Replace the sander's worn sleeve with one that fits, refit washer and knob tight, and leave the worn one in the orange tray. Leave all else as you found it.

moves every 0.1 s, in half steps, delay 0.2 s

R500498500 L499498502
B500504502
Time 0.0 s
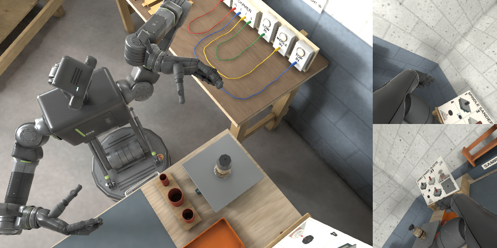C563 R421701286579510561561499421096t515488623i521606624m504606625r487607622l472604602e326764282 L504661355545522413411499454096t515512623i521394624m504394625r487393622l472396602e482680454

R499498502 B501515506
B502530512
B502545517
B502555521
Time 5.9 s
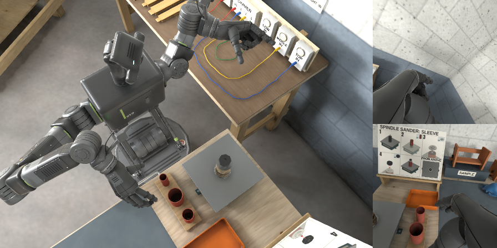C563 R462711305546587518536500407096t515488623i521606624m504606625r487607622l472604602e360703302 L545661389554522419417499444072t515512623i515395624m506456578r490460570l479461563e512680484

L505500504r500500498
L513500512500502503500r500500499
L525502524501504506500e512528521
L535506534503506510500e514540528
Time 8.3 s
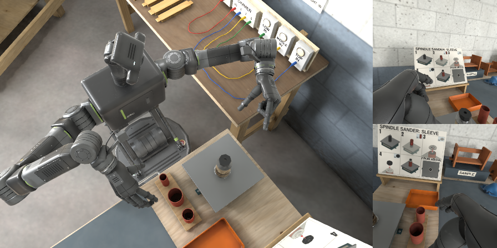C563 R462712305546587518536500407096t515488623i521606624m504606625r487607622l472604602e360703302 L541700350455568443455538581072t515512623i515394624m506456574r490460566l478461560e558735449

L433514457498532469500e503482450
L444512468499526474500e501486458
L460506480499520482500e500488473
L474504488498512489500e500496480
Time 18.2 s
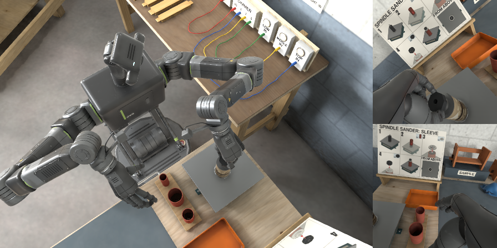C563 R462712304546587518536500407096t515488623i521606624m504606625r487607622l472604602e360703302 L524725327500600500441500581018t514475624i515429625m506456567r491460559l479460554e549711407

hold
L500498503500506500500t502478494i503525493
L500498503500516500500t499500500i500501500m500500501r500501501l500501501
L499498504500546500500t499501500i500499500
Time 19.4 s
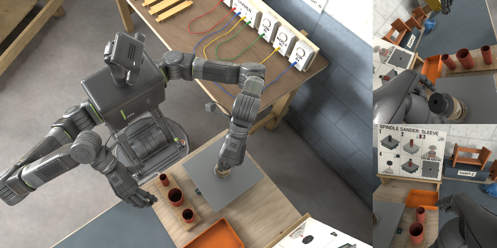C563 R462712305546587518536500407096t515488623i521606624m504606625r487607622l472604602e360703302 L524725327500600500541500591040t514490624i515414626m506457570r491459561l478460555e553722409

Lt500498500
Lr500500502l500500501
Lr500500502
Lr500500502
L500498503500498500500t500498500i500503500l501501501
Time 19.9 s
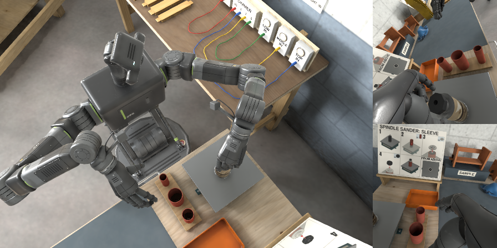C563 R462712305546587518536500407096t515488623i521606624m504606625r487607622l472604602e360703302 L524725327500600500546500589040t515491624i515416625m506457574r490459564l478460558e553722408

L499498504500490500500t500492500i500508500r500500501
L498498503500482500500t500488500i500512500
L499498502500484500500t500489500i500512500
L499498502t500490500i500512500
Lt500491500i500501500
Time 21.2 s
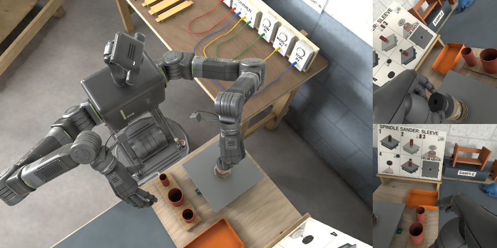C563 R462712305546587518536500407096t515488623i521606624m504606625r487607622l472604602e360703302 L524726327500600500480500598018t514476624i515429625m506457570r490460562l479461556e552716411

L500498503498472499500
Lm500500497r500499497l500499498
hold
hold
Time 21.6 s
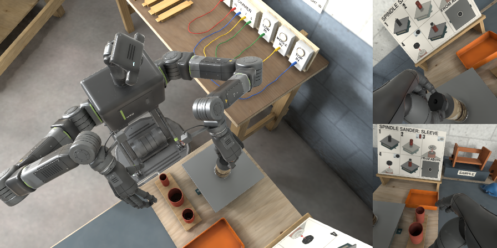C563 R462712304546587518536500407096t515488623i521606624m504606625r487607622l472604602e360703302 L524725327500600499434501575018t515475624i516429625m506457566r490460559l479460554e549710406

L498498506t502478493i503526492
L496498512t500499500i500501500m500500501r500501501l500501501e501494508
L495496534t500501500i500499500e504480531
L491496558t500502500i500499500l500500501e509480547
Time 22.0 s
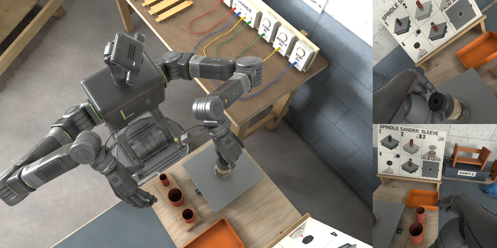C563 R462712304546587518536500407096t515488623i521606624m504606625r487607622l472604602e360703302 L524725327500600499434501576018t515475624i516428625m506457565r490459557l478459552e549710406

L484498571502500501500t500504500e510482550
L469498567502500501500t500504500i501509500e503476545
L449498544t500510500i503507500m500500504r500500502l500500502e494474518
L439498514t500514501i502495500m500500506l501501504e486476489
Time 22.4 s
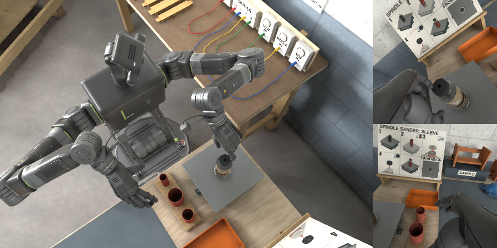C563 R462711305546587518536500407096t515488623i521606624m504606625r487607622l472604602e360703302 L522725339500600500434500575026t515478624i514419626m506456565r490460558l478460553e550705416

L447498480t500517501i500485500m500500506r500499504
L466500459t500514500i499486500m500500504r500500504l501501504
L493498450i499493500m500500503r500500504l500500502
L522498451i500492499l500500502
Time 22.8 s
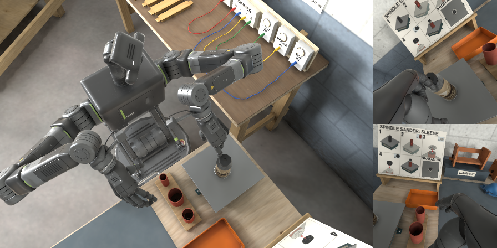C563 R461712305546587518536500407096t515488623i521606624m504606625r487607622l472604602e360703302 L512725338500600500434500575044t515494625i516413626m506457572r490460562l479461557e548701414

L548498473i499490498r500500502
L558498499i499491498
L552496531i498493498
L533496553
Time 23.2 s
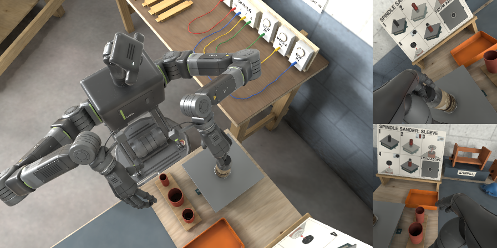C563 R461712304546587518536500407096t515488623i521606624m504606625r487607622l472604602e360703302 L516725330500600500435500576053t515500624i517406626m506457574r491460565l479461560e546702408

L498496559i498501500
L470496550i499504501
L449496521i500506501e491482496
L442498494i502509502e478468479
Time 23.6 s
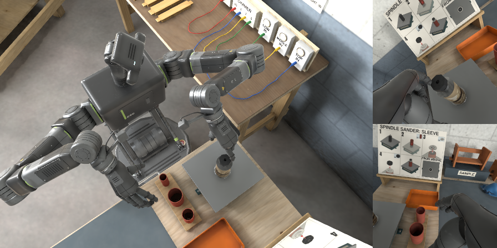C563 R462712305546587518536500407096t515488623i521606624m504606625r487607622l472604602e360703302 L520725340500600500434500575058t515500624i512398623m506457574r491460566l479461560e550704417

L451498463i504508502e470460470
L464500438i505505502
L503498437i504496501
L538500456i503492500
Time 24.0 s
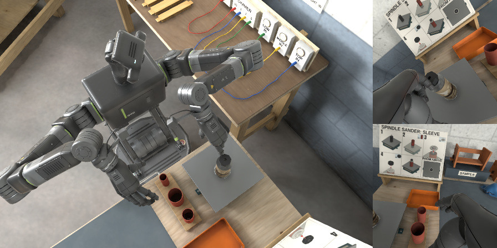C563 R461711305546587518536500407096t515488623i521606624m504606625r487607622l472604602e360703302 L511724336500600500434500575049t515500624i514415626m506457574r491460566l479461560e545697412

L557500491i501494499
L558498523i499495499
L537496548i499496499
L509496557i498501500
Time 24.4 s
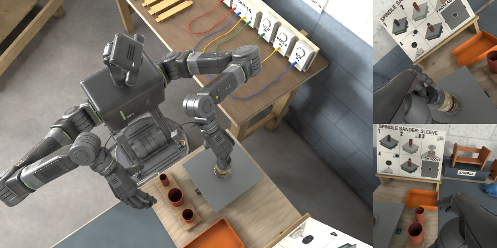C563 R461712304546587518536500407096t515488623i521606624m504606625r487607622l472604602e360703302 L518725330500600500434500576054t515500624i518405626m506457574r491460566l479461560e546699410

L476496552i498504501
L453496535i498508502e494484508
L439496504i500511502
L442496474i503511502
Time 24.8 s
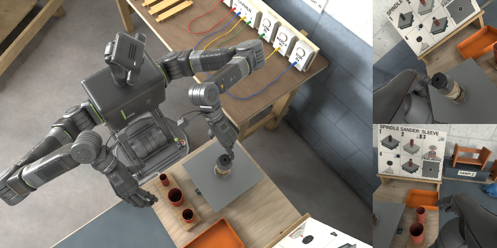C563 R462712305546587518536500407096t515488623i521606624m504606625r487607622l472604602e360703302 L520725340500600500434500575058t515500624i513398623m506457574r491460566l479461560e549701418

L461498445i505507501
L494502435i504498501
L531502453i503494500
L551500479i501491500
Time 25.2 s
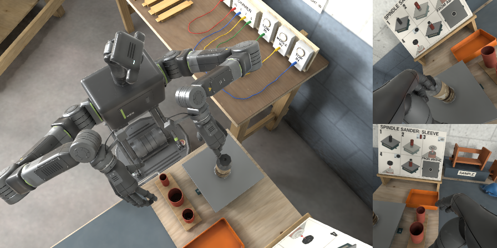C563 R461712305546587518536500407096t515488623i521606624m504606625r487607622l472604602e360703302 L511724335500600500434500575049t515500624i515416626m506457574r491460566l479461560e545698413

L556498512i500493499
L544496541i499494499
L519496557i499498499
L488496559i498503500e508496536
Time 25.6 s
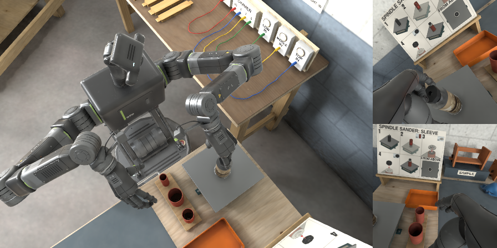C563 R462712304546587518536500407096t515488623i521606624m504606625r487607622l472604602e360703302 L520725332500600500435500576055t515500624i518404625m506457574r491460566l479461560e546700412

L459496541i497507501e496484515
L441496515i498510502
L440496483i501511502
L451498453i504508502
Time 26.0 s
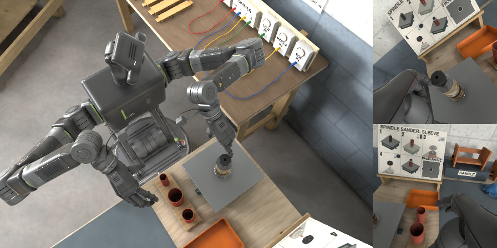C563 R462711305546587518536500407096t515488623i521606624m504606625r487607622l472604602e360703302 L518724342500600500433500574056t515500624i511402624m506457574r491460566l479461560e548699418

L481502436i504501501
L518502443i503495500
L547500471i502492500
L557498498i500490499
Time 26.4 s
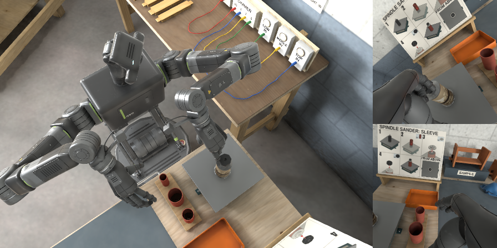C563 R461712304546587518536500407096t515488623i521606624m504606625r487607622l472604602e360703302 L512724333500600500434500575049t515500624i516416626m506457574r491460566l479461560e545697411

L544498511i499491499
Li499495499
Li498499499
Li498501500
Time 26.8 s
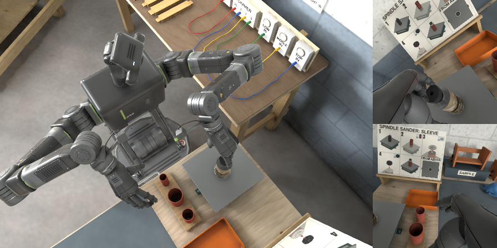C563 R462712305546587518536500407096t515488623i521606624m504606625r487607622l472604602e360703302 L521724331500600500434500576055t515500624i517404625m506457574r491460566l479461560e547700412

Li498503500
hold
L501496506i500503500
L506496525i500503501
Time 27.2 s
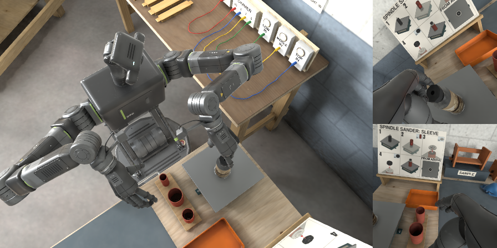C563 R462712304546587518536500407096t515488623i521606624m504606625r487607622l472604602e360703302 L521724331500600500434500575055t515500624i515404625m506457574r491460566l479461560e547700412

L509496544
L496496555i500505501e510498540
L474496551
L451496528i501509501
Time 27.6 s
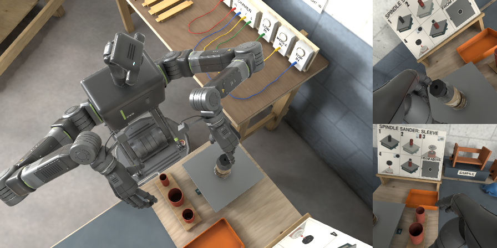C563 R462712304546587518536500407096t515488623i521606624m504606625r487607622l472604602e360703302 L522724336500600500434500575056t515500624i515401625m506457574r491460566l479461560e548701416

L443498499i502507501
L450500470
L472500451i502498500
L500500450i501497500
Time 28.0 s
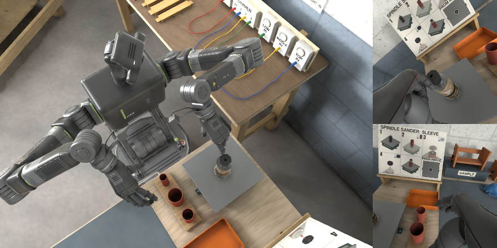C563 R462711305546587518536500407096t515488623i521606624m504606625r487607622l472604602e360703302 L514724340500600499434501575051t515500624i515412626m506457574r491460566l479461560e547699417

L527498458i500495500
L546498482i500495500
L553498500i499496499e515510524
L551498496i498499499
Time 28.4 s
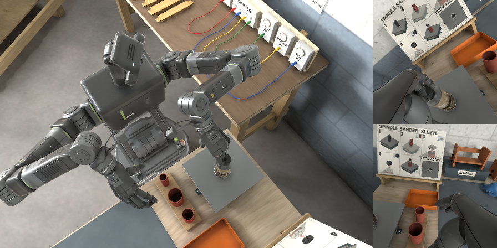C563 R461712304546587518536500407096t515488623i521606624m504606625r487607622l472604602e360703302 L514724330500600500434500576052t515500624i517408626m506457574r491460566l479461560e545698409

L540496480
L521498478i499501500
L508500489
hold
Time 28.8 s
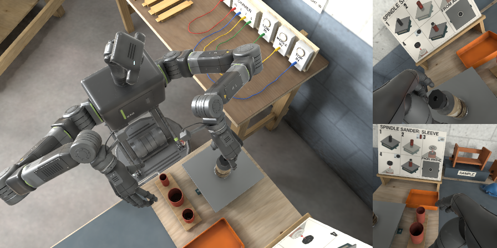C563 R462711305546587518536500407096t515488623i521606624m504606625r487607622l472604602e360703302 L524724328500600500434500575054t515500624i515406625m506457574r491460566l479461560e546700411

hold
hold
L498496503500536500500t500493500i500507500
L499498502500568500500t500488500i500512500
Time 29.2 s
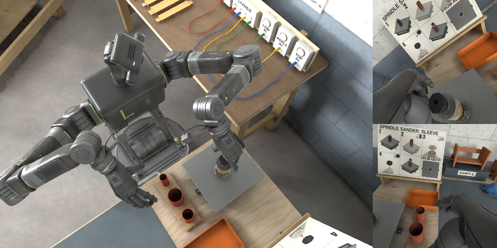C563 R462712305546587518536500407096t515488623i521606624m504606625r487607622l472604602e360703302 L524724327500600500434500575053t515500624i515407625m506457574r491460566l479461560e546700411

L502498504500558500500t500487500i500513500
Lt500488500i500513500
Lt500489500i500512500
L497498500499494502500t500491500i500505500
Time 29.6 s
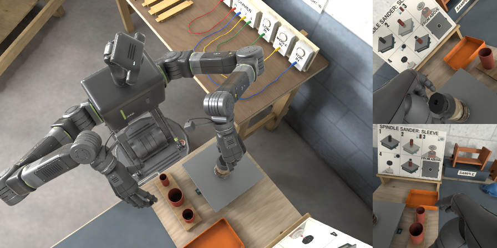C563 R462712305546587518536500407096t515488623i521606624m504606625r487607622l472604602e360703302 L525724327500600500462500593035t515488624i515420625m506457574r491460566l479461560e550705414

L497498500500460500500t500493500i500505500e486476489
L499498502500424500500t500500499i501505499
L497498500501402498500t502484496i503522494m500500498r499499498l500500498
L497498500500398500500t504467488i506536485m500500497r500500497e442434454
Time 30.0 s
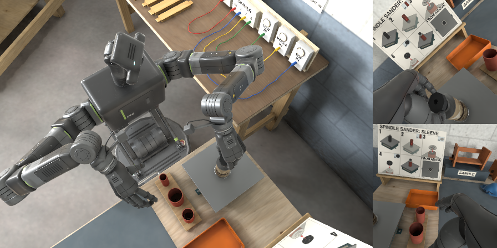C563 R462712305546587518536500407096t515488623i521606624m504606625r487607622l472604602e360703302 L524724327500600500440499580022t515479624i515428625m507457574r491460566l479461560e547701412

L496498502501396498500t505460484i507541481m500500497r500500497l501500497e419408461
L498496503500402497500m500500497r500500497e404400468
L498492503500434497500t505460483i508541481m500500497r500500497l501499497e426430479
L499484502t503464486i507539483m500500497r500500497e456460495
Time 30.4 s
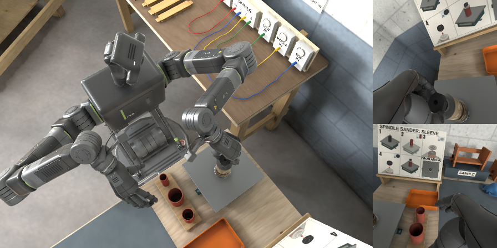C563 R462712305546587518536500407096t515488623i521606624m504606625r487607622l472604602e360703302 L524724327499600500405499531019t515477624i514430624m507457571r490460563l479461557e538691405

L502476504t502469489i506536487m500500497r500500497l500500498e476476505
L505468506500502500500t502474492i505531490m500500497r500499497l500500498e484480511
L516464515500508500500t502477494i503526492m500500497l500500498
L529468524500516500500t502483496i502521494m500500497l500499498
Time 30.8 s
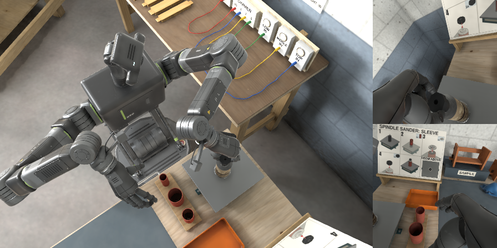C563 R462712304546587518536500407096t515488623i521606624m504606625r487607622l472604602e360703302 L524721327500600500401500511019t515477624i516430625m507457567r490460559l479460554e527680404

L547478538500526500500t502487497i501515496m500499498r499499498
L561490546500532500500t501491499i501510498l500499499
L562510547500534500500t501491499m500499499r499499499l500499499
L553532540499536502500t501485497i501514497r500498499
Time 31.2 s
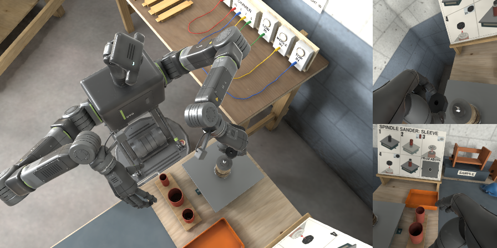C563 R461712304546587518536500407096t515488623i521606624m504606625r487607622l472604602e360703302 L531716332500600500403500524021t515479624i515430625m507456563r490459557l479459552e530679411

L536560529500534500500t502482496i502516496
L521582518500532500500t502481496i503518496r500499500
L508598509500528500500t501483497
L503600502500524500500i502517496
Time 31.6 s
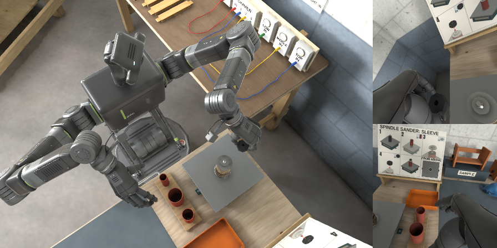C563 R462712305546587518536500407096t515488623i521606624m504606625r487607622l472604602e360703302 L541724339500600500411500546021t515479624i515431625m507455563r490457556l478458551e542687424

L499594502500520500500t501486497i501515496
L498580503500516500500t501489498i501511497e519532512
L498556503499510502500t500492498i501508498
L499536502t500493499i501506499m500500501r500500501l500500501
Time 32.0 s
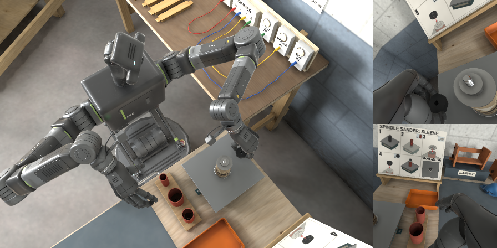C563 R462712304546587518536500407096t515488623i521606624m504606625r487607622l472604602e360703302 L542744339500600500420500560021t515479625i515431626m507455563r490457556l478458551e549698428

L499520502500502500500t500492499i501507499m500500502r500501502
L499512502t501487498i502512498
Lt501485497i502515497r499500500
Lt501487498i502513497m500500499r500499499
